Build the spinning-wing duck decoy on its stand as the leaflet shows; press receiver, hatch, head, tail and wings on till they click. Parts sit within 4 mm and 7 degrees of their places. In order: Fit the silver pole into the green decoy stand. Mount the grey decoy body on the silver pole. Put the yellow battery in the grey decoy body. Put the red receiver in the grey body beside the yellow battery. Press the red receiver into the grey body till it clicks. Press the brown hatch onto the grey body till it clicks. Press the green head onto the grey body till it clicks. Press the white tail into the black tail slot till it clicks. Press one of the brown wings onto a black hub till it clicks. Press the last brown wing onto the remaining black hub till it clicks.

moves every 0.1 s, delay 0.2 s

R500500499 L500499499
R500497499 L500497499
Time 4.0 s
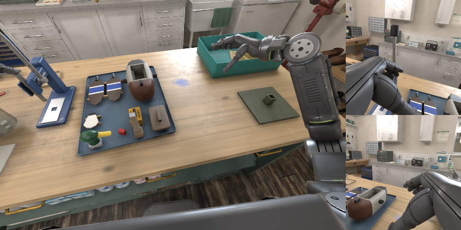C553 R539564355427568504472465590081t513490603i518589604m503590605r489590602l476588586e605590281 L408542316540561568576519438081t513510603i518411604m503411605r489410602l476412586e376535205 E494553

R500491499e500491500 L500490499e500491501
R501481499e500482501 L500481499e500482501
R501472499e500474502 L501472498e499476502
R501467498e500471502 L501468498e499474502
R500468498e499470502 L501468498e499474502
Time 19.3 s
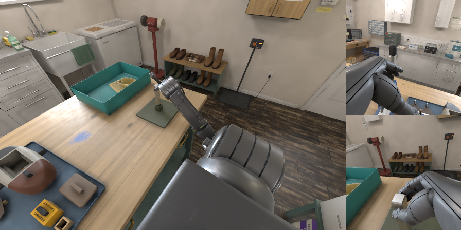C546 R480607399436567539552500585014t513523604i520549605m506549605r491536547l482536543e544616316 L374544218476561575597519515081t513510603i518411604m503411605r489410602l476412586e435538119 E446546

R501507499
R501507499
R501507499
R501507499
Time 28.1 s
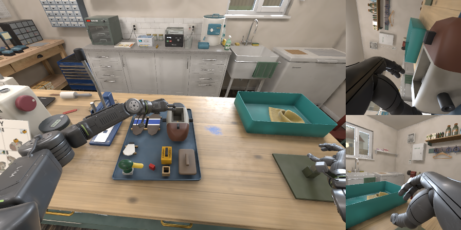C541 R621601315507561579582452530034t512516604i520562605m505562605r492533555l482532550e598616204 L491619389528572564407536501075t513504604i520417605m505417605r491466555l482467550e415587303 E510541

L500527498
L499518499
hold
hold
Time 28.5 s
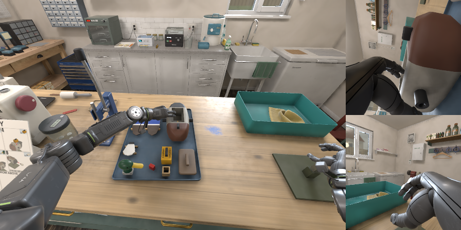C541 R621601315507561579582452530034t512516604i520562605m505562605r492533555l482532550e598616204 L492629389528572564407536501075t513504604i520417605m505417605r491466555l482467550e418593301 E510541

hold
hold
hold
hold
L499498498
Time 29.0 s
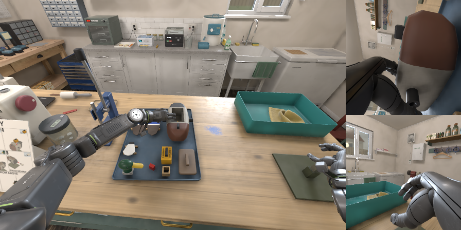C541 R621601315507561579582452530034t512516604i520562605m505562605r492533555l482532550e598616204 L491631389528572564407536501075t513504604i520417605m505417605r491466555l482467550e419594301 E510541

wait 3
Lt500497500i500502500m500502500
Lt500494500i500505500m500505500
Li500505500m500505500
Lt500495500i500505500m500505500
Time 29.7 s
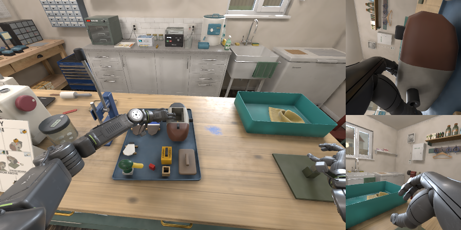C541 R621601315507561579582452530034t512516604i520562605m505562605r492533555l482532550e598616204 L491630389528572564407536501070t513501604i520419605m505419605r491466555l482467550e418593301 E510541

Lt500494500i500505500m500505500
Lt500494500i500505500m500505500
Lt500495500i500505500m500505500
Lt500495500i500505500m500505500
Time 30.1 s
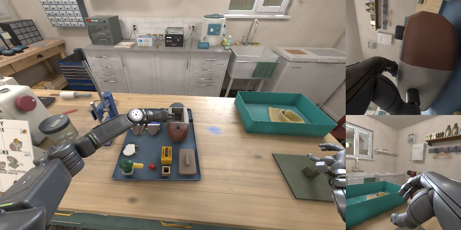C541 R621601315507561579582452530034t512516604i520562605m505562605r492533555l482532550e598616204 L491630389528572564407536501057t513494604i520425605m505425605r491466555l482467550e418593301 E510541

Lt500495500i500499500m500499500
L499499499i500498500m500499500
Lt500500501i500501500m500501500
Lt501481497i499513499m500512498r500500499
Lt504459486i498524497m500523495r500500498l500500498
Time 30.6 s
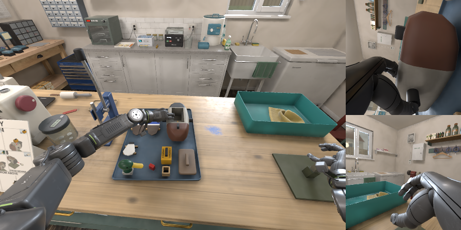C541 R621601315507561579582452530034t512516604i520562605m505562605r492533555l482532550e598616204 L491630389528572564407536501052t513490604i520426605m505425605r491466555l482467550e418593301 E510541

Lt507445470i498531492m499531489r500500497
Li498529493l501500498
Lt508446469i498531491m499532488r500500498l501499498
Lr500500498
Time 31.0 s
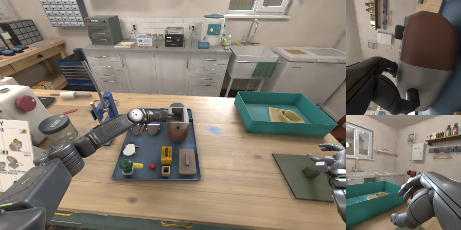C541 R621601315507561579582452530034t512516604i520562605m505562605r492533555l482532550e598616204 L491631389528572564406535501044t512487605i520431605m506428605r491467553l482467548e418593301 E510541

Lt508448471i497530492m498531489r500500498l500500498
Lr500500498l500500498
Lt508446468i496531492m497532488r500500498
Lr500499498l500500498
L500497499r500499498l500499498
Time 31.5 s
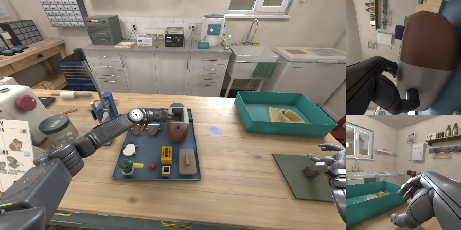C541 R621601315507561579582452530034t512516604i520562605m505562605r492533555l482532550e598616204 L491630389528572564406535501044t513487605i519431605m507429605r492467550l482466545e418593301 E510541

L499489499e496492503
L500477498e491484504
L504460492501501500500e485474506
L510446484503503500500i498529492r500499499e481465507
L517436472504504501500e478456507
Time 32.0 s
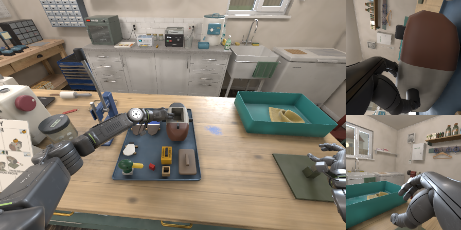C542 R621601315507561579582452530034t512516604i520562605m505562605r492533555l482532550e598616203 L491627388527572564406535501044t512488604i520433605m508430605r492466548l482465543e416589302 E510541

L524434463505505502500e479451506
L529435456505504502500e482449505
L532437452506503502500e489460504
L533439450507501501500e493478501
